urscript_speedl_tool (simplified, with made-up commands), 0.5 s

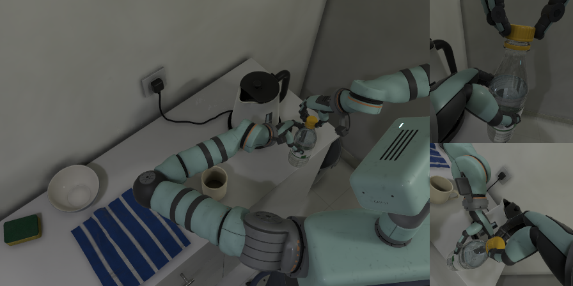R 253 898 608, 1 100 1, -76 0 65, 23, tips 12 22 104, 18 56 105, 3 58 105. L 252 1012 612, 73 63 -26, -34 0 -94, 51, tips 14 -7 104, 17 -72 105, 3 -71 105. Camera 1163, 0 86 52, 100 0 0

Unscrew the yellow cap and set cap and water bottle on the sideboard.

right: speedl(in_tool([-0.001, -0.001, -0.009, -0.01, 0.00, -0.69]), a=5)
right: rq_move(230)
right: set_thumb([-0.002, -0.007, 0.005])
right: set_index([0.000, 0.003, 0.002])
right: set_middle([0.000, 0.000, 0.000])
left: speedl(in_tool([0.000, -0.001, 0.001, 0.00, 0.00, 0.00]), a=5)
left: rq_move(139)
left: set_thumb([-0.002, -0.001, -0.001])
left: set_index([0.000, 0.000, 0.000])
left: set_middle([0.000, 0.000, 0.000])
